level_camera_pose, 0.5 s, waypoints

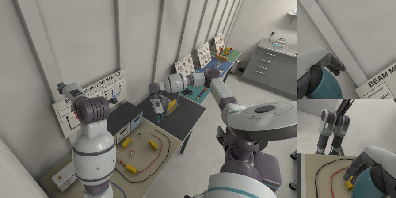R 152 939 896, 1 100 1, 26 1 -97, 52, tips 21 21 153, 30 94 154, 6 94 154. L -292 502 541, -39 85 36, 62 53 -57, 119, tips 21 14 152, 30 -130 154, 6 -130 154. Base. Camera 1113, 5 64 77, 100 -9 0
R538735474501600501526501403052t500500500i500500500m500500500 L427626385461585536562553443119t500500500i500500500m500500500 B500500500

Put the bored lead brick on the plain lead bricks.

R516743429499600500491500400052
